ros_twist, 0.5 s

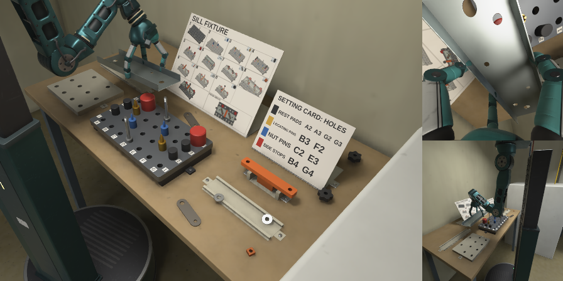R 362 -135 159, -3 -2 -100, -27 96 -1, 105, tips 0 -52 153, 70 40 151, -44 25 154. Base. Camera -496 -851 776, 66 36 -66, 48 -88 1

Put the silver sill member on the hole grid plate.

twist: {linear: {x: -0.169, y: -0.173, z: 0.020}, angular: {x: 0.03, y: -0.04, z: -0.09}}
gripper: {position: 0.091}
thumb: {thumb_x: 0.000, thumb_y: 0.000, thumb_z: 0.000}
index: {index_x: 0.000, index_y: 0.000, index_z: 0.000}
middle: {middle_x: 0.000, middle_y: 0.000, middle_z: 0.000}
cmd_vel: {linear: {x: 0.000, y: 0.000}, angular: {z: 0.000}}
